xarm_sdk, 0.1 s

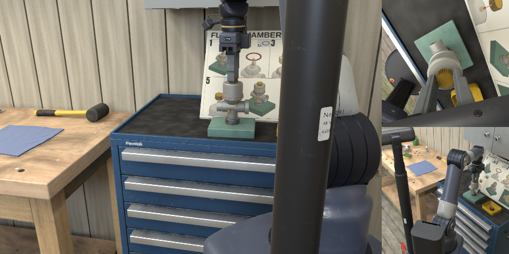R 535 -92 164, 0 -1 -100, 72 -70 1, 25. Base. Camera -320 378 366, 87 -35 -34, -38 -93 -2
arm.set_servo_cartesian([534.7, -92.3, 164.2, 179.6, 0.3, 45.9])
arm.set_gripper_position(192)
base.move(0.0, 0.0, 0.0)

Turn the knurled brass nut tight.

arm.set_servo_cartesian([534.1, -92.4, 163.7, 179.5, -0.1, 19.3])
arm.set_gripper_position(0)
